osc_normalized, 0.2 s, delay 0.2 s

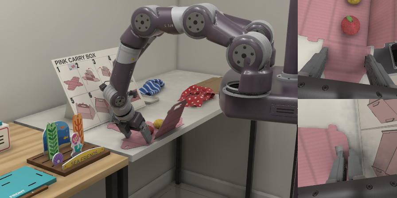R 597 -161 16, 11 17 -98, 96 -26 6, 11. L 442 -1 19, -16 -56 -81, -96 27 0, 80. Base. Camera -20 1342 561, 29 -92 -27, -95 -30 0

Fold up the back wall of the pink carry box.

[-0.045, 0.003, 0.117, 0.023, -0.200, 0.024, 0.85, 0.000, 0.000, 0.000, 0.000, 0.000, 0.000, -0.70, 0.000, 0.000, 0.000]
